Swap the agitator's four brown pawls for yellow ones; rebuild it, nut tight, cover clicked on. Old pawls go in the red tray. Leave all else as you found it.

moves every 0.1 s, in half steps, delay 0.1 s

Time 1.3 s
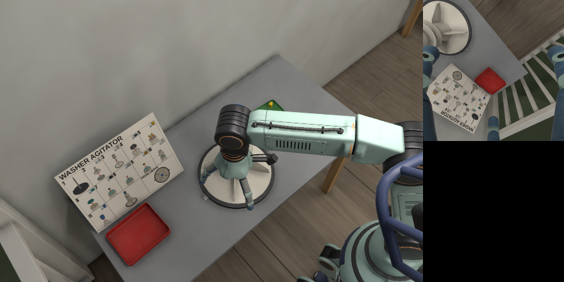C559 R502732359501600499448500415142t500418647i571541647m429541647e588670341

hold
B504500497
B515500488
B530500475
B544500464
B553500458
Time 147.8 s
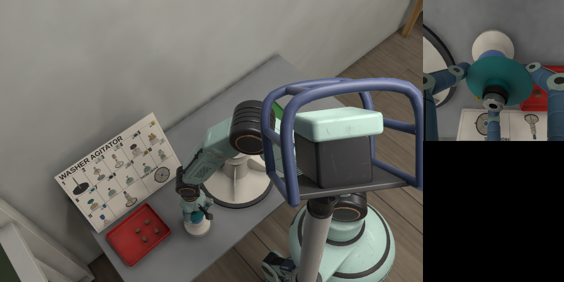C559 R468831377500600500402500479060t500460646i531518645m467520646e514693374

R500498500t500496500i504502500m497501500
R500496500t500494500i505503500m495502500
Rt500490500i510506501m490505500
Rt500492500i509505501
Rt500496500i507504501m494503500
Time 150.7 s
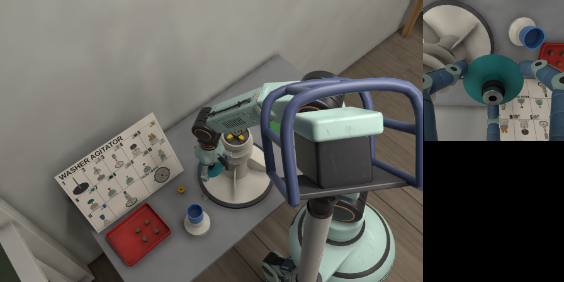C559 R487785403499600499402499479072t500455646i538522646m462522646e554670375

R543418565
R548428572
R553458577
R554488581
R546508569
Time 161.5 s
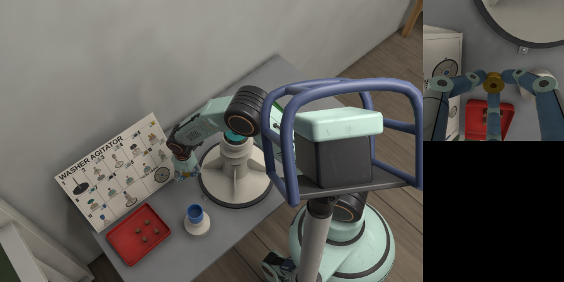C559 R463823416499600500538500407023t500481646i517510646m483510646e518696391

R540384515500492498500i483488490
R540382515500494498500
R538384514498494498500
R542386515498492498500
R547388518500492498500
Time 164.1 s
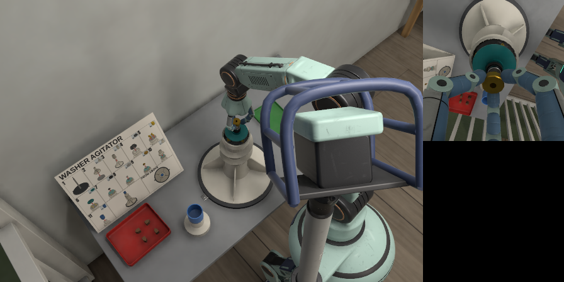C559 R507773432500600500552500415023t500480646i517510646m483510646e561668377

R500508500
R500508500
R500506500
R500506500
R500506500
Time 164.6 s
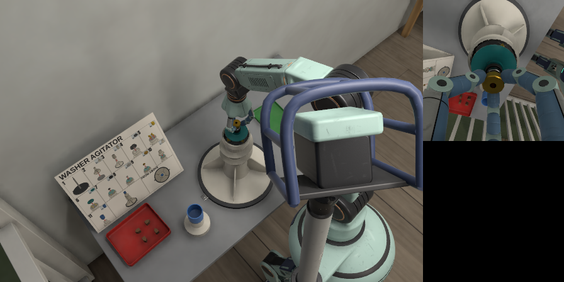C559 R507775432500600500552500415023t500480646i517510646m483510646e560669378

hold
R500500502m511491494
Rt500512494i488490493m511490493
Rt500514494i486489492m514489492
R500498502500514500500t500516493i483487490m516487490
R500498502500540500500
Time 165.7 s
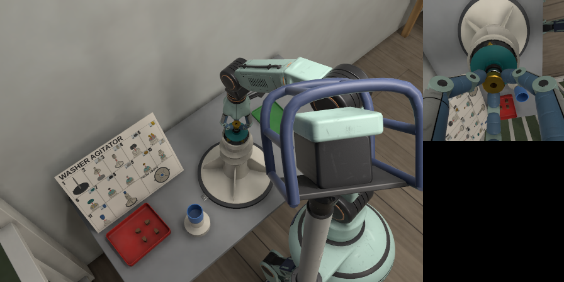C559 R507775432500600500462500407023t500481646i517509646m483510646e560669378

R500498502500618500500
R500498502500618500500
R500498500500616502500
R500500500500618502500
R500500500500618502500
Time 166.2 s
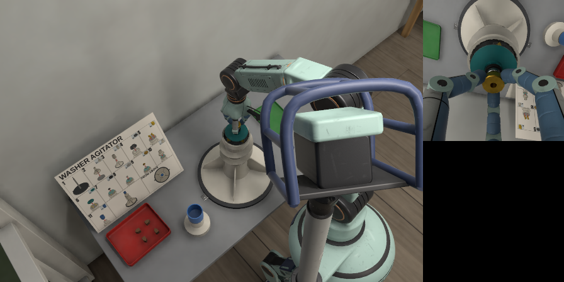C559 R507775432500600500402500482023t500481646i518509646m483510646e560669378

R500498500500618500500
R500498500500616500500
R500500500500616502500
R500498500500616502500
R498498500500618502500
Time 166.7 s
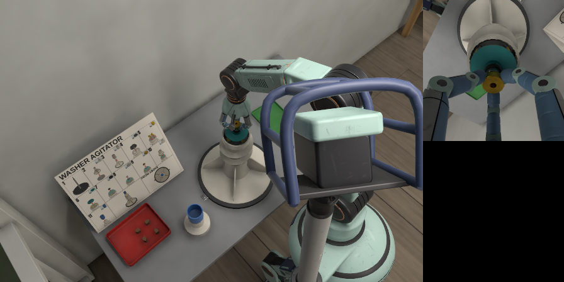C559 R507775432500600500441500581023t500481646i517509646m483510646e560669378

R498500500500616502500
R500498500500616502500
R498498500500616500500
R498498500500618500500
R498498500500616502500
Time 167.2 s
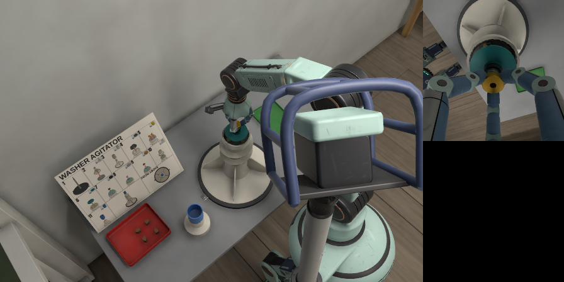C559 R507776432501600500546500589023t500481646i517509646m483510646e560669378

R498498502502616502500
R498498502502616500500
R498498502500618500500
R498500502500618502500
R498500502500604502500t500508497i491494496m508493496
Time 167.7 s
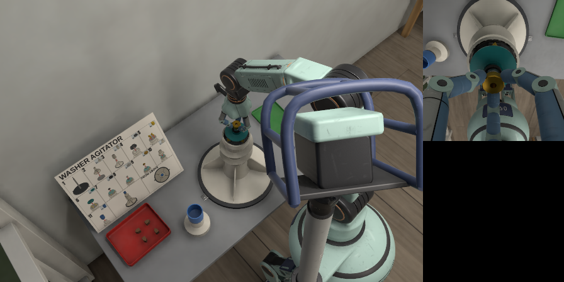C559 R507776432500600500600500498023t500481646i517509646m483510646e560669378

R498498502500584500500t500499500i500499500m500499500
Rt500498500i502501500m498501500
R500500502500484500500t500496500i503502500m497501500
R500500500500434500500t500496500i503501500m497501500
R500500500500402500500i502501500
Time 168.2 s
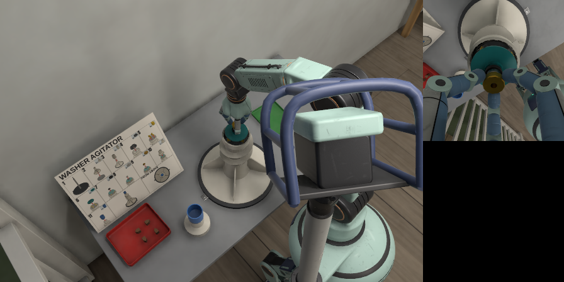C559 R507775432500600500594500465029t500478646i520511646m480512646e560669378

R500500500500388498500t500498500
R500500500502384498500i501501500
R500500500500382500500t500499500i501501500m499501500
R500500500500384500500
R500502500500382500500
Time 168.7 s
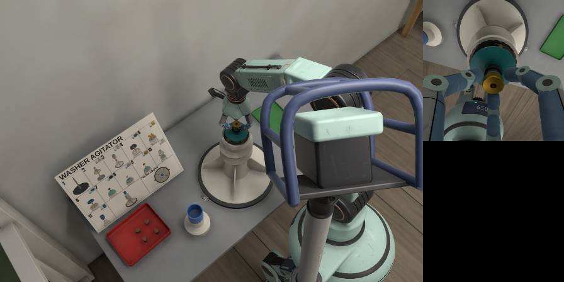C559 R507775432500600500568500573035t500475646i522513647m478513647e560669378

R500500500500382498500
R500500500500384498500
R500500500500384500500
R500500500500384500500
R500500500500384498500
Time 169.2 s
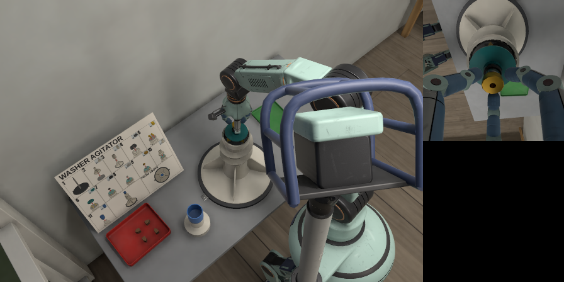C559 R507776432500600500474500597035t500475646i522513647m478513647e560669378

R500500500500384498500
R500500500500382498500
R500500500500384500500
R500500500500384500500
R500500500500382498500
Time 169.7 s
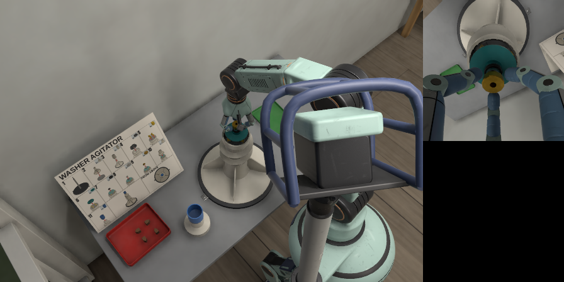C559 R507776432500600500402500520035t500475646i522513647m478513647e560669378

R500500500500380498500
R500500500500382498500
R500500500500384498500
R500500500500382500500
R500500500500382500500
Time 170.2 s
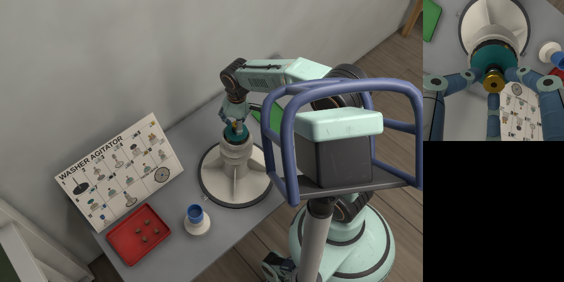C559 R507776432500600500440500420035t500475646i522513647m478513647e560669378

R500500500500384498500
R500500500500384498500
R500500500500396500500t500505500i496497500m504497500
R500500500500414500500
R500500500500446500500t500505500i496497500m504497500
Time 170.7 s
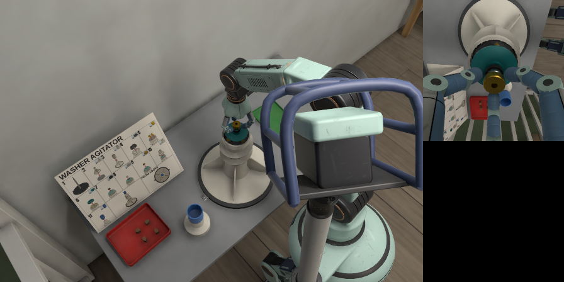C559 R507776432500600500539500408031t500477647i520512647m479512647e560669378

R500500500500476500500t500502500i498499500m502499500
Rt500504498i494497497m505497497
Rt500508496i489494494m511494494
Rt500510495i486492492m514492492
R500498500500516500500m514493493
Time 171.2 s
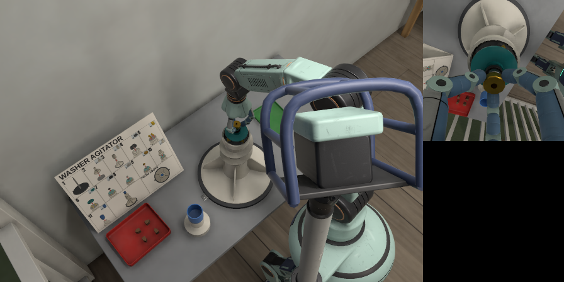C559 R507776432500600500555500416024t500481646i518510646m482510646e560669378

R500498500500542500500
R500498500500572500500t500510496i486493493m514492493
R500498500500596502500i485493493
R500498500500612502500t500511495i484493492m515491492
R500498500500616500500t500512494i482492491m517489491
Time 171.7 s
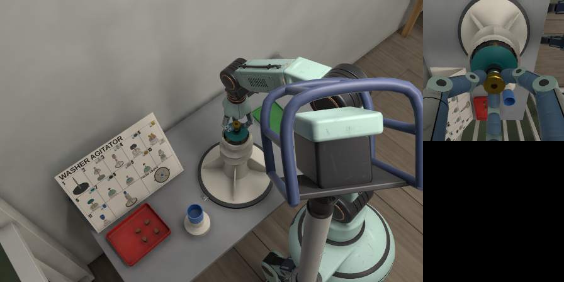C559 R507776432500600500496500400023t500481646i518509646m483510646e560669378

R498498500500618500500t500513494i480491490m518489490
R498498500500618500500
R500498500500618502500i480492490m517489490
R500498500500618502500
R498498500500616502500
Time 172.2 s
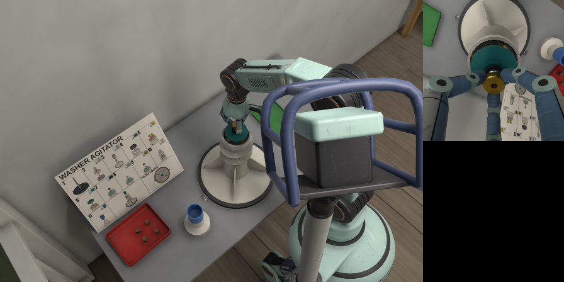C559 R507776432500600500404500471023t500481646i518509646m483510646e560669378

R498498500500618500500
R498498500500618500500
R498498502500618502500
R500498502500616502500
R500498502500618502500
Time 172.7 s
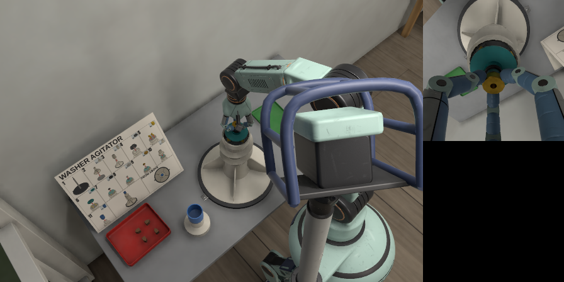C559 R507776432500600500424500565023t500481646i517508646m483509646e560669378

R500498502500618502500
R500498500500618502500t500514493i481494490m517489490
R500498500500618500500
R500498500500616500500
R500498502500618500500
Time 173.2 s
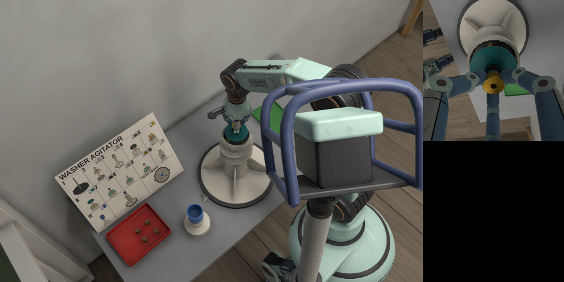C559 R507776432500600500525500597023t500481646i517509646m483509646e560669378

R500498502500618502500
R500498500502618502500
R500498500500618500500
R500498500500616500500
R500498500500616500500
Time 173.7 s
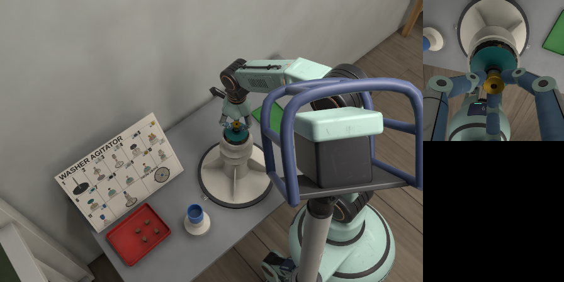C559 R506776432500600500598500519023t500481645i517510646m482509646e560669378

R500498500500604500500t500507497i490496496m510494495
R500498500500586500500t500499500i500499500m500499500
Rt500498500i502501500m498501500
R500500498500484500500t500496500i503502500m497501500
R500500500500434500500
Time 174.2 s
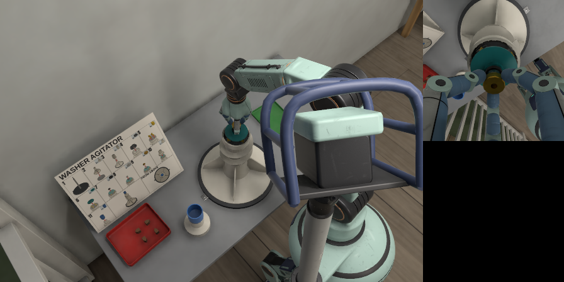C559 R507776432500600500591500458028t500479646i519511646m480510646e560669378

R500500500500402500500
R500500500500388500500t500499500i501501500m499501500
R500500500500382500500t500498500i501501500
R500500500500382500500i501501500m499501500
R500500500502382498500t500498500i502501500m499501500
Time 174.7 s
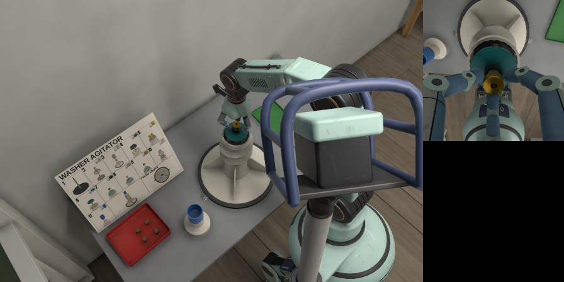C559 R506776432500600500589500546032t500476646i521512646m479511646e560669378

R500500500502382498500t500499501
R500500500500384500500
R502500500498382500500
R502500500500384498500m500501500
R500500500500382498500
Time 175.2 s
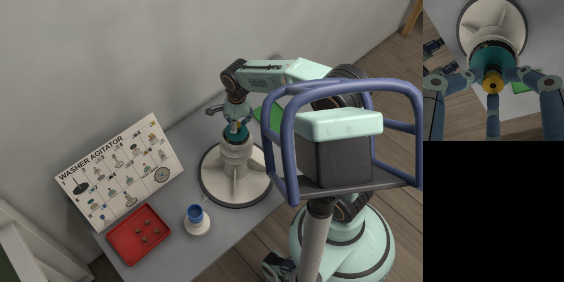C559 R507776432500600500497500600035t500474647i523513646m478512646e560669378

R498500500500382498500
R500500500500384500500
R500500500500382500500
R500500500500382498500
R500500500500384498500
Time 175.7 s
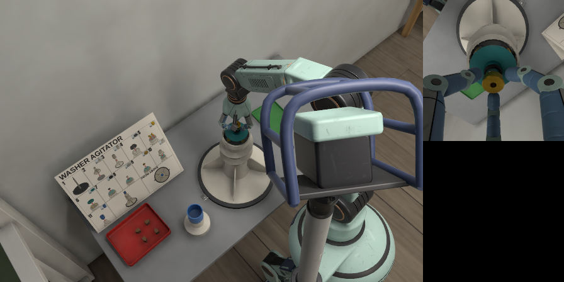C559 R507776432500600500409500541036t500474647i523513646m478513646e560669378

R500500500500384498500
R500500500500384500500
R500500500500382500500
R500500500500384498500
R500500500500382498500
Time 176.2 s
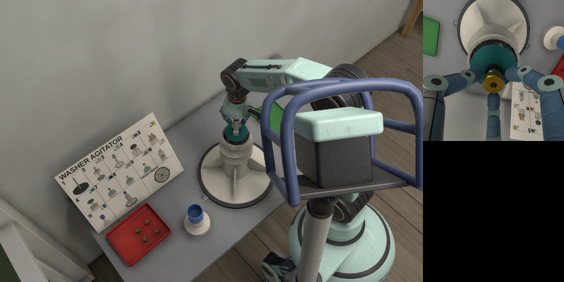C559 R507776432500600500423500436036t500474647i523513646m478513646e560669378

R500500500500382500500
R500500500500382500500
R500500500502382498500
R500500500502394498500t500505500i496498500m503498500
R500500500500416500500
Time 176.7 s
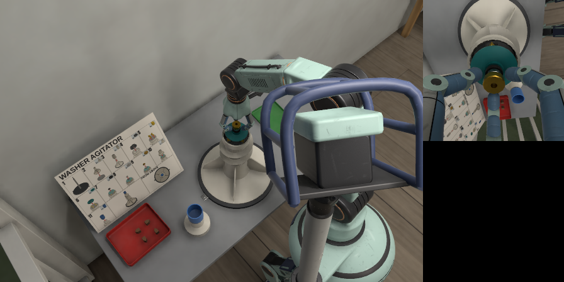C559 R507776432500600500532500405034t500475647i522513646m478513646e560669378

R500500500500446500500t500505500i496498500m503498500
R500500500500476500500t500504500i496498500m503498500
Rt500501500i496498501m503498501
R500500500500500500500t500501499i500499500m501499500
Rt500507497i493495496m507496497
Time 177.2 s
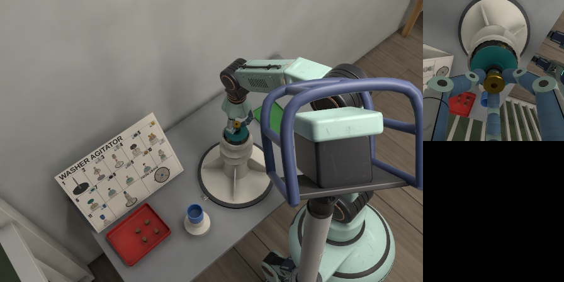C559 R507776432500600500554500416026t500479647i518511647m481511647e560669378

R500500500500514500500t500514494i486491491m514492492
R500500500500542500500t500518492i480489488m519489488
R500500500500572500500
R500498500500598502500t500516492m518490490
R500498498500612502500
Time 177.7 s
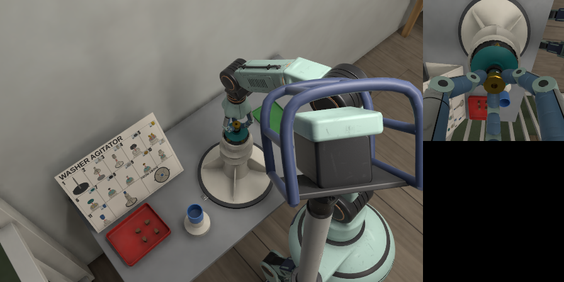C559 R507776432500600500506500400022t500482646i517510646m483510645e560669378

R500498498500616500500
R500498498500616500500
R498498498500616502500
R498498500500618502500
R498500500500620502500
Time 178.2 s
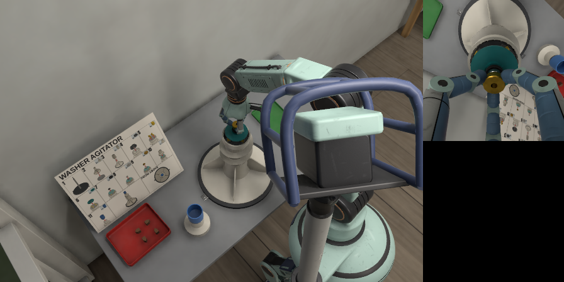C559 R507776432500600500413500451022t500481646i517510646m483510646e560669378

R498500500500616502500
R498498500500618502500
R498498500500618502500
R498498500500616502500
R498498502500618502500
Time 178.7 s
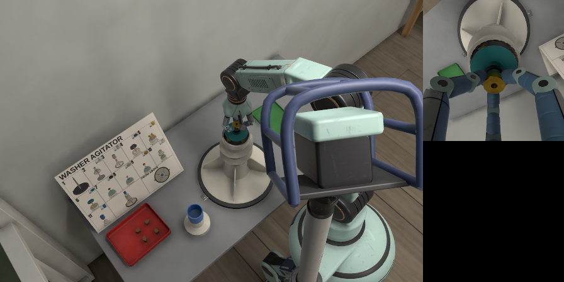C559 R507776432500600500417500556022t500481646i517510646m483510646e560669378

R498500502500618502500
R498498502500616502500
R498498502500616502500
R498500502500618500500
R498498502502618500500
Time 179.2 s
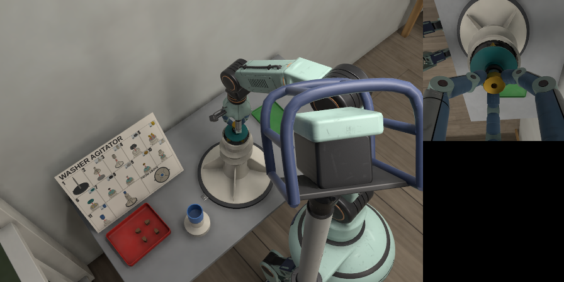C559 R507776432500600500525500597022t500482646i517510646m483510646e560669378

R500498502502616500500
R500498502500616502500
R500498502500618502500
R500498502500618500500
R500498502500618500500
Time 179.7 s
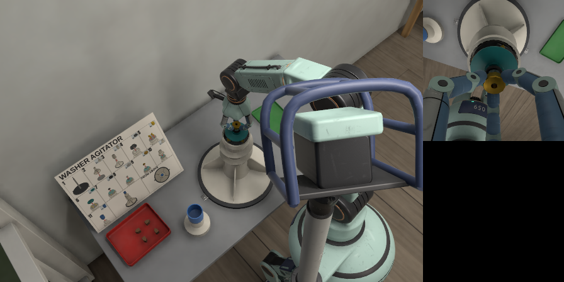C559 R506776432500600500595500532022t500482646i517510646m483510646e560669378

R502498502500618500500
R502498500502604500500t500508497i490494496m510495496
R502500500502586500500t500501500i500499500m501500500
R502500500500542500500t500498500i502501500m498501500
R502500500500482500500t500496500i503502500m496502500
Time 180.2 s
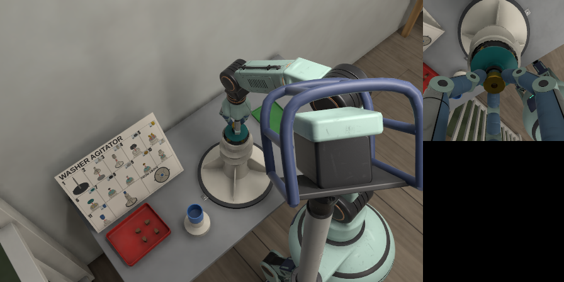C559 R507776432500600500589500454027t500479647i519511646m481511646e560669378

R500500500500434500500t500497499i503502499
R500500500500404500500
R500500500500390498500t500498500i501501500
R500500500500384498500t500498500i501501500
R500500500500380498500t500498500i501501501m499501500
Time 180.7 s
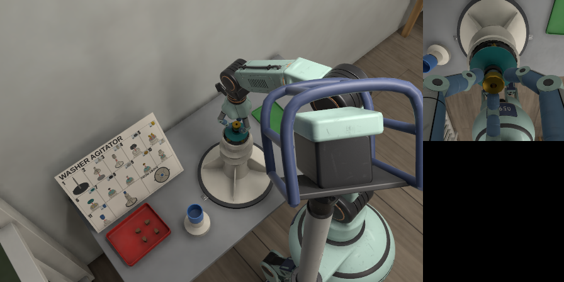C559 R507776432500600500588500547033t500476646i521513646m478512646e560669378

R500500500500382500500
R500500500500382500500
R500500500500384498500
R500500500500384498500
R500500500500382500500
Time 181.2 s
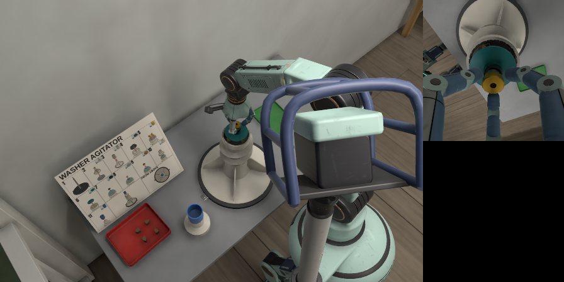C559 R507776432500600500507500600035t500475646i522513647m478513646e560669378

R500500500500384500500
R500500500500384498500
R500500500500384498500
R500500500500384498500
R500500500500382498500
